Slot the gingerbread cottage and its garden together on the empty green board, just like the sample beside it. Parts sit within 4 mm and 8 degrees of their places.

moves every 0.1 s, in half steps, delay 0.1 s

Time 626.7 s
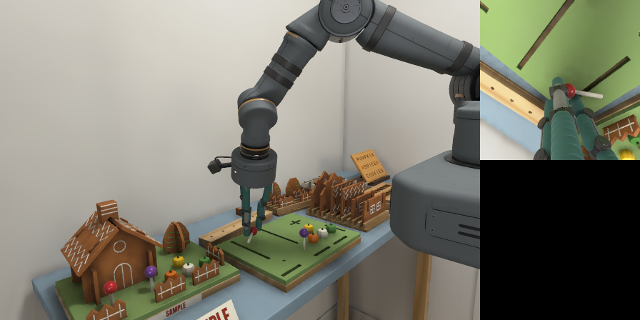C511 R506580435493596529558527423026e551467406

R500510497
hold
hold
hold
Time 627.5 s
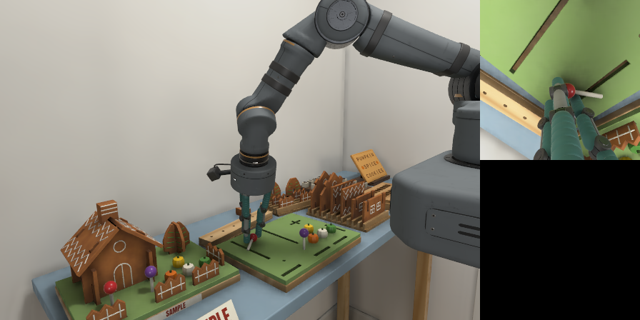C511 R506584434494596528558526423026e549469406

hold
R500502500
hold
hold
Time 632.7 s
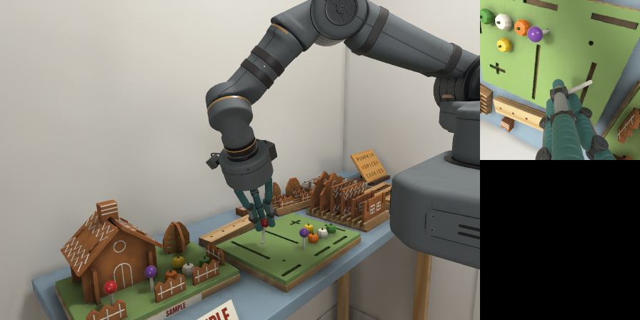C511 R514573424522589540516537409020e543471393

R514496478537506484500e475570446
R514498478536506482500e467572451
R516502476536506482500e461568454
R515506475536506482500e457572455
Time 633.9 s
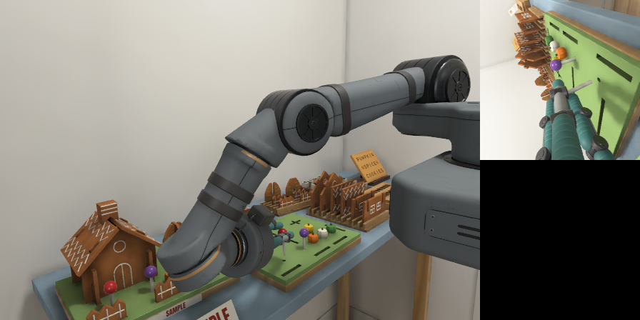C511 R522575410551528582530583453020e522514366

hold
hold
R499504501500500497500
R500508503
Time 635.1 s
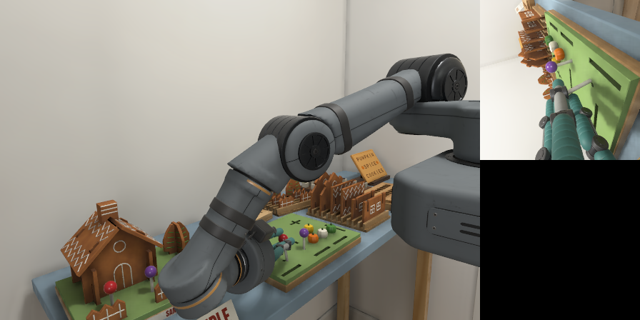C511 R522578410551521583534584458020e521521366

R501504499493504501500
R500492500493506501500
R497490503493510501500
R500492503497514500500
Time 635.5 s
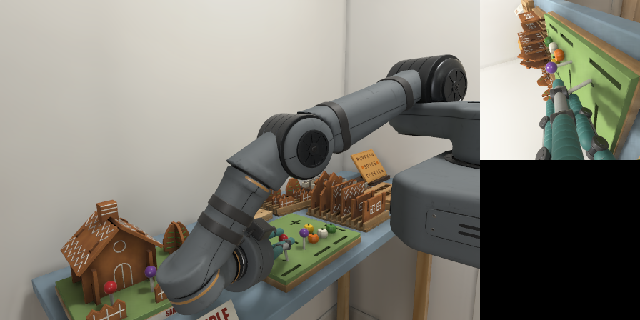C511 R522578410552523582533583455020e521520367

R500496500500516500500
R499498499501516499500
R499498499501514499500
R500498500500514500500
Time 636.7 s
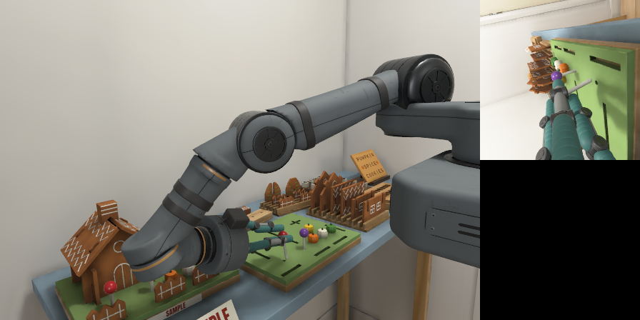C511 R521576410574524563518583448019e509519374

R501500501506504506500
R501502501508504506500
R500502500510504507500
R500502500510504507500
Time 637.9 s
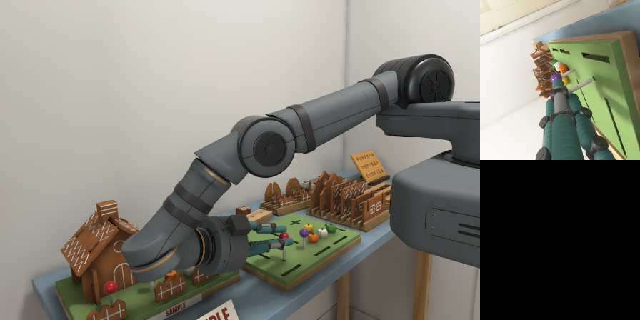C511 R522577410575523562504592460019e510521375

hold
hold
R500506500
R500514500501500499500
R500518500
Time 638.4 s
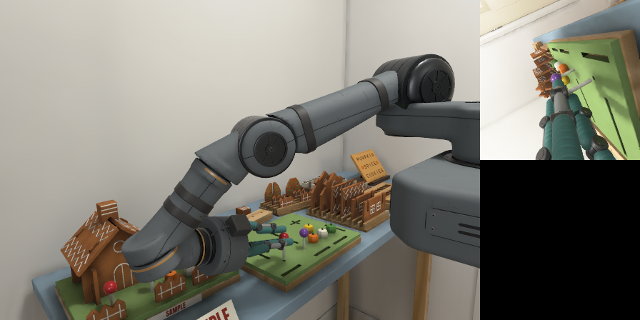C511 R522577410575524562504592460019e510522375

R500518500
hold
R501504501
hold
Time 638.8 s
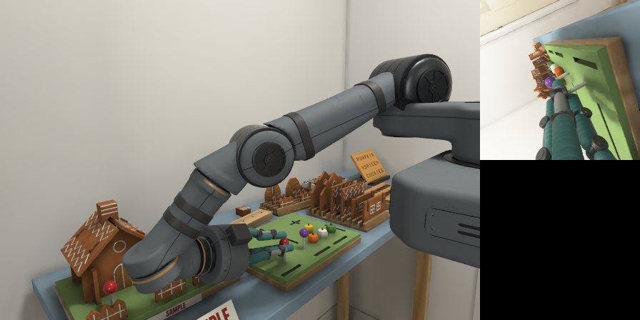C511 R522581410575522562505592461019e509525375

hold
hold
R500500500500500500511
hold
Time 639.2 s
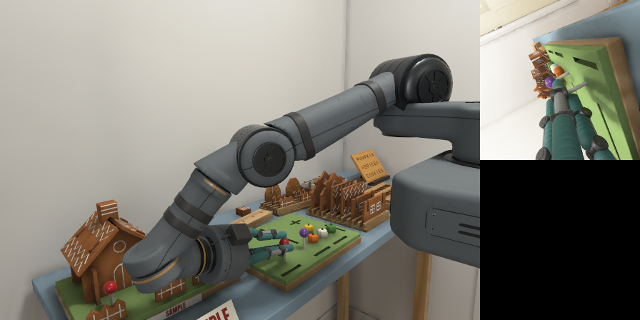C511 R522581410575522562505592461019e509525375

hold
hold
hold
hold
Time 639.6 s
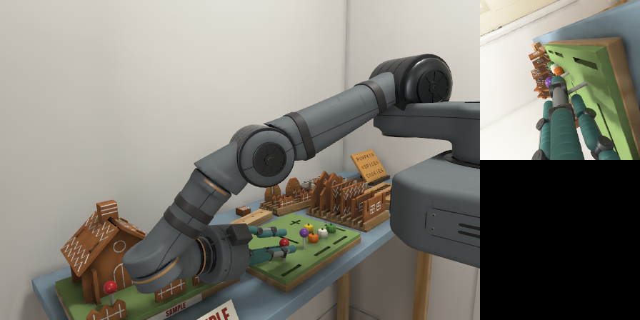C511 R522581410575522562505592461031e509525375

hold
hold
hold
hold
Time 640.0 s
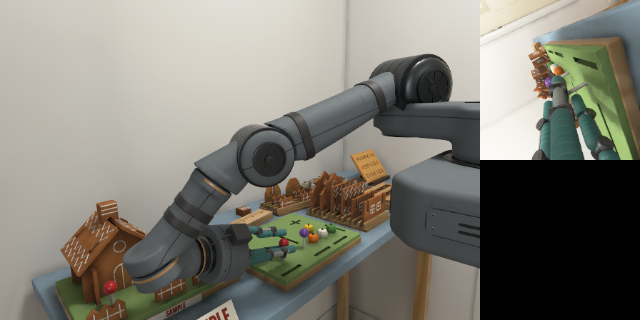C511 R522581410575522562505592461031e509525375

hold
hold
hold
hold
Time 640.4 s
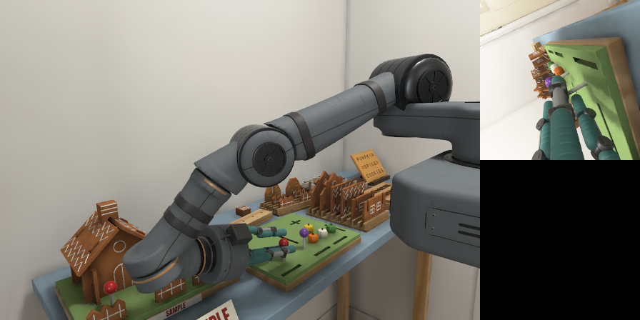C511 R522581410575522562505592461031e509525375

hold
hold
R480494486
R465484475497500500500
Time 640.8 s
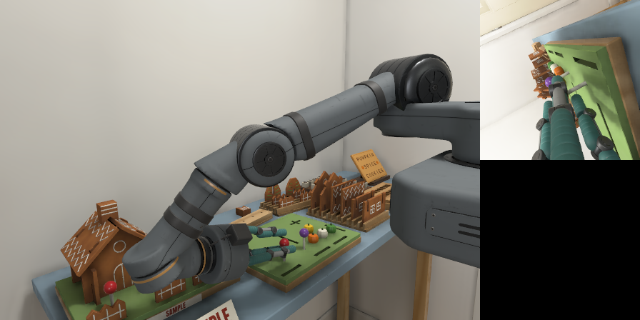C511 R522580410575522562505592461031e509525375

R466460494492496500500
R483442528484490501500
R500440569476486501500
R510446594470482501500
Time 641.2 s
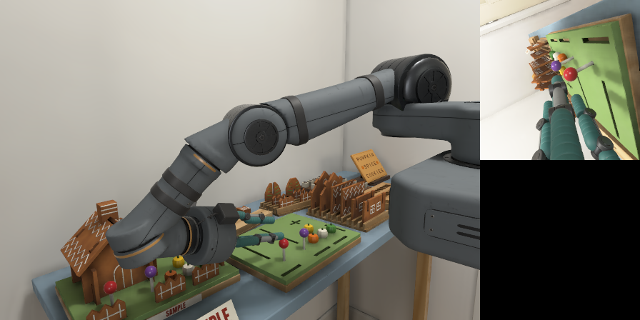C511 R516571411572529564506588453031e507516375

R508454601467482501500
R507456599467480501500
R508460601467482501500
R510464602467480501500e563444565
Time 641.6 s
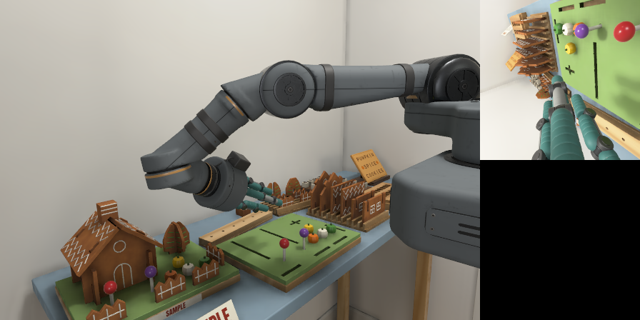C511 R517563430564543564512577437031e520500389

R510472602467480501500e560452565
R508478601467480501500e551460564
R508486601469480502500
R507494602469480502500
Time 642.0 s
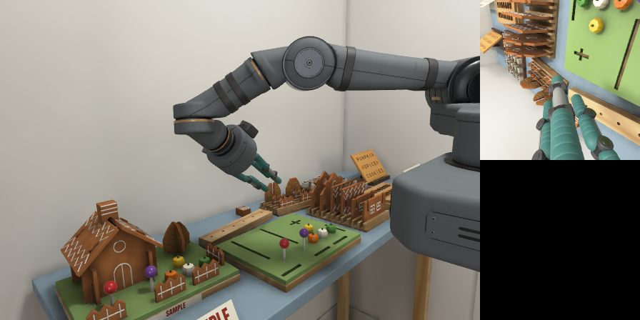C511 R520556455553561559523556421031e533489403

R508504603467480501500
R507512602466480502500
R505522601467480504500
R507528599467480504500
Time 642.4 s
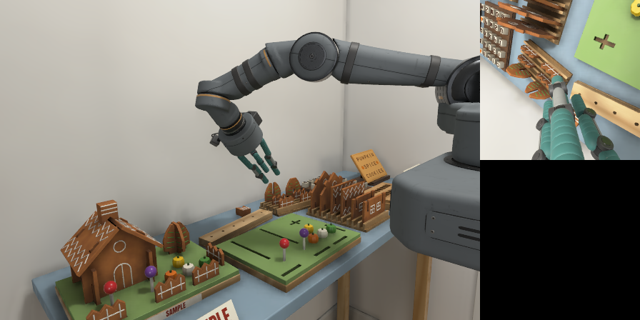C511 R521557477545575549535536413031e541485418

R507534599466480502500
R507536599467480501500
R504536591472482502500
R504532579475484502500e493540568
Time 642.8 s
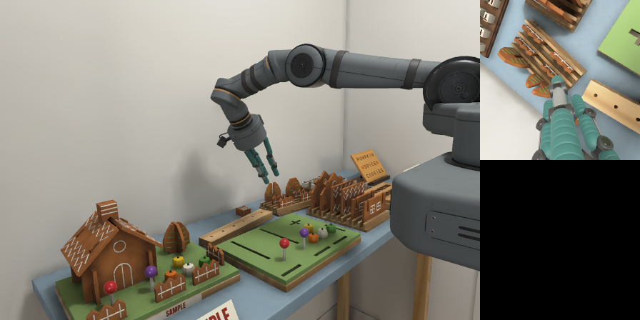C511 R523564498538586534547514413031e542487436

R505528568477486502500e485540559
R503528558483488503500
R502524540489492503500
R498512518496496501500
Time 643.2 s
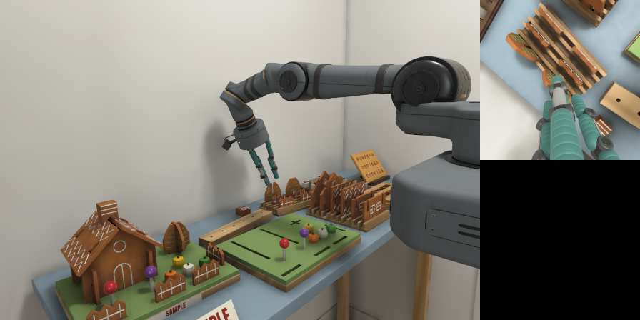C511 R525570512534591523554501416031e539494450

R500502503500498500500
hold
hold
R500508500
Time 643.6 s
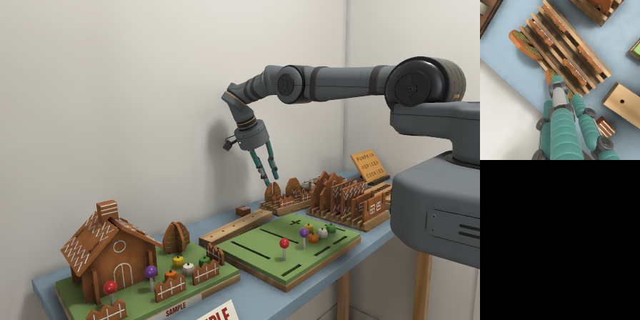C511 R525571513534591523555500417031e538496451

R503516500
R508524503
R511530506
R510530507
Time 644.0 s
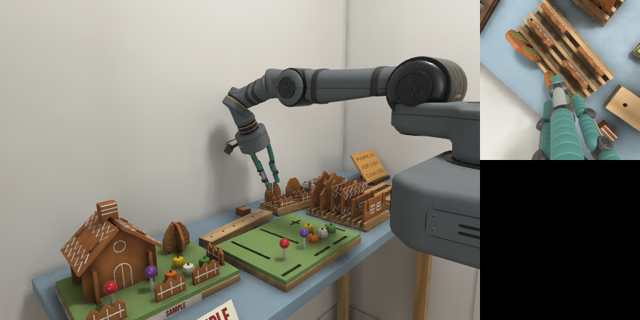C511 R526574513534591523555500417031e539498451

R510526507
R506516503
R503506503
hold
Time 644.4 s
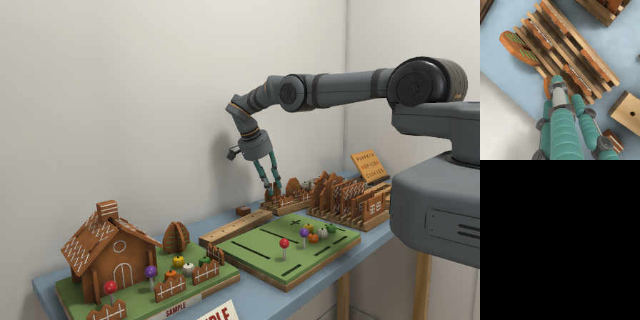C511 R528579514534591523555500417031e540501452

R500500500500500500477
hold
hold
hold
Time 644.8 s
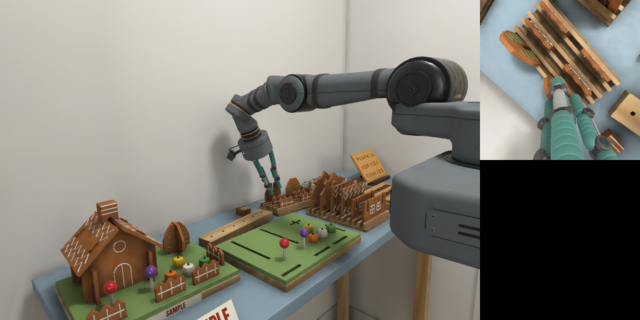C511 R528579514534591523555501417027e540501452

hold
hold
hold
hold
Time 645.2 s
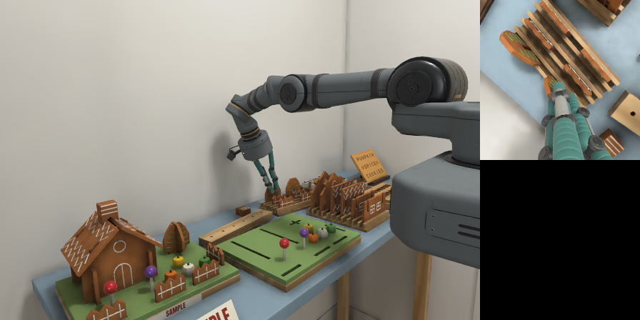C511 R528579514534591523555501417013e540501452

R500500500500500500504
hold
hold
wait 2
R500474500
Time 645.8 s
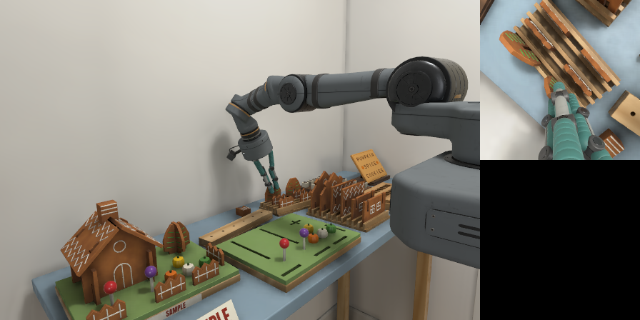C511 R528579514534591523555501417012e540501452

R500446497
R506420480499498501500
R511414456497496503500
R518428430496494504500e552406461
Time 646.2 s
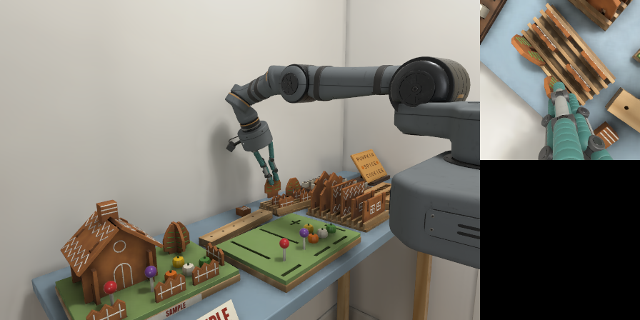C511 R528569513533591523556501417012e542493451

R523454406494492506500e562412446
R524480393493492504500
R524498390491492506500
R524518393491492506500
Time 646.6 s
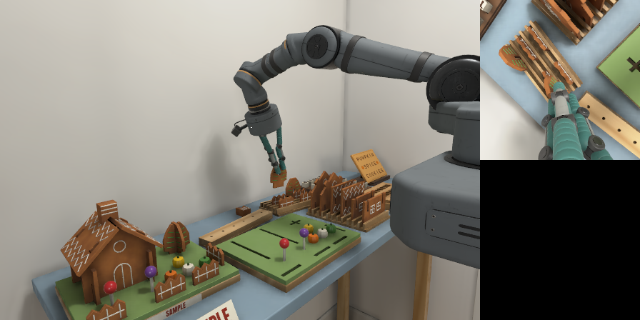C511 R532558495528593524561502421012e554475440

R524534396491492506500
R523546403493492504500
R520550414494492506500
R515548435494494506500
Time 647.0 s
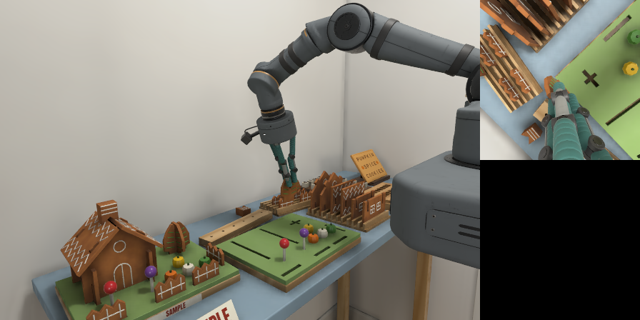C511 R537564474523595521566501425012e564469427

R509540458
R505524482
R500510494
hold
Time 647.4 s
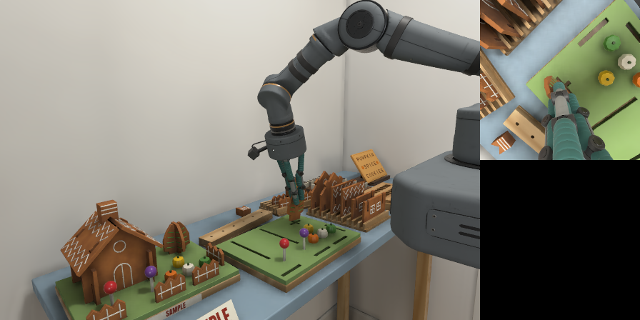C511 R540573463520596520568501427012e567470422

hold
R501502501499498499500
R500508503
R501510504
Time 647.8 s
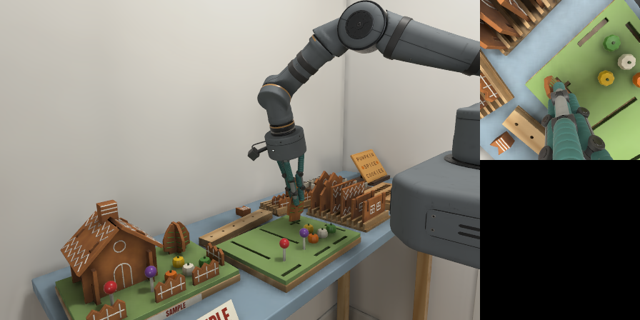C511 R539573463520596520568501427012e566470422

R504508504
R506506503
R504506501503500497500
R499506499509500492500
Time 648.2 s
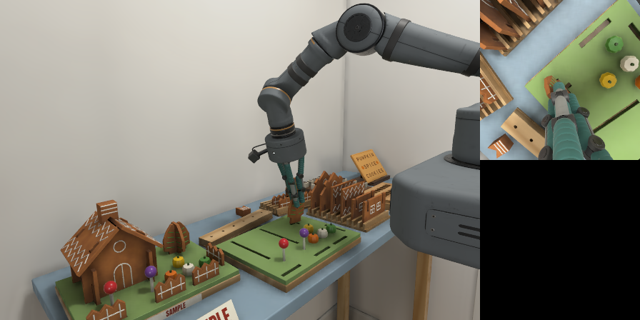C511 R540575464521596519568500427012e566471423

R494508494510500487500
R492516494512500486500
R492522494510500490500
R496518496506498494500
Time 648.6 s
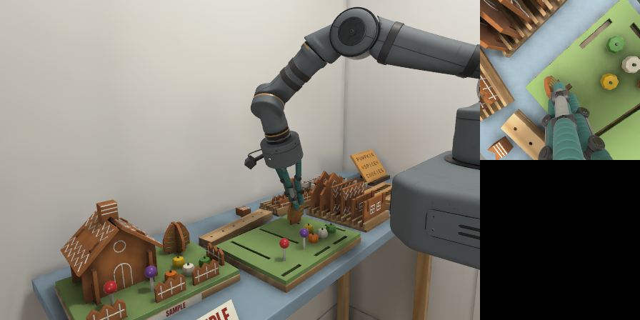C511 R539576463528593525568500427012e561474421

hold
R500510500
hold
hold
